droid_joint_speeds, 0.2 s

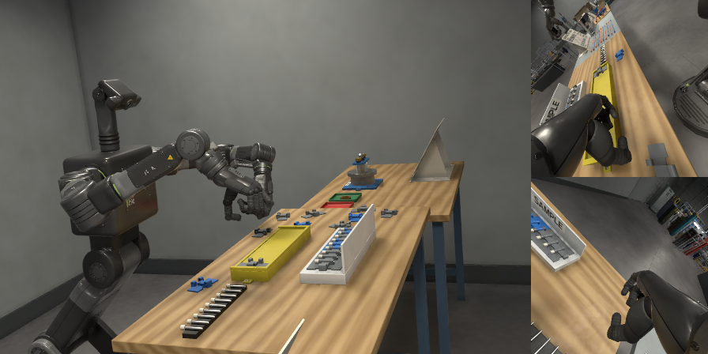R joints 94 55 -65 70 79 -78 4, 601 -400 231, 0 0 -100, 99 17 0, 21, tips 17 22 106, 17 73 107, 6 44 74, -10 40 66, -22 39 60. L joints 78 63 -73 108 109 -67 -42, 415 207 87, 0 0 -100, -14 99 0, 22, tips 16 -21 106, 16 -73 108, 6 -43 74, -10 -40 66, -22 -39 60. Torso joints 291. Base. Camera 1077 -1671 580, -31 93 -18, 95 30 -11

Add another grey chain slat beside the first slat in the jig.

[0.00, 0.00, 0.00, 0.00, 0.00, 0.00, 0.00, 0.77, 0.000, 0.000, 0.000, 0.000, 0.000, 0.000, 0.000, 0.000, 0.000, 0.000, 0.000, 0.000, 0.000, 0.000, 0.000, -0.12, 0.30, -0.07, -0.41, 0.53, -0.58, -1.55, 0.77, 0.000, 0.000, 0.000, 0.000, 0.000, 0.000, 0.000, 0.000, 0.000, 0.000, 0.000, 0.000, 0.000, 0.000, 0.000, 0.002, 0.000, 0.000, 0.00]
